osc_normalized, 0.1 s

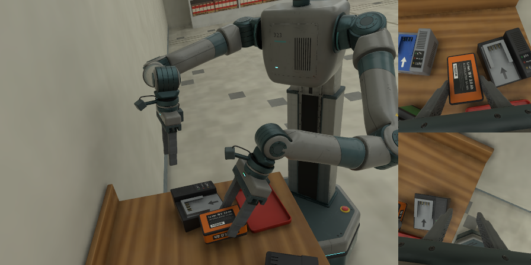R 707 -155 156, 15 -8 -99, -50 -87 -1, 62. L 773 111 70, 40 -33 -85, -63 -77 0, 75. Camera 1195 489 684, -61 -61 -50, -63 76 -16

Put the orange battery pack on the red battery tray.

[-0.003, -0.001, 0.002, 0.000, 0.000, 0.000, 0.04, -0.037, -0.002, 0.029, 0.003, -0.003, 0.105, -0.01]
